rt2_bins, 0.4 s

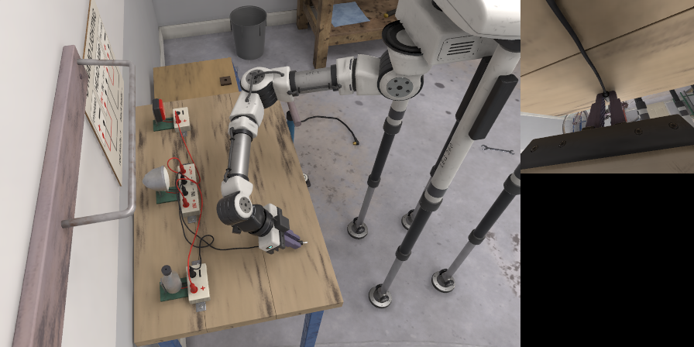R 554 246 16, -64 9 -76, -14 -99 0, 10. Camera 717 757 992, -9 -61 -79, -98 18 -2

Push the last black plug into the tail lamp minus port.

0 134 123 156 126 104 130 255
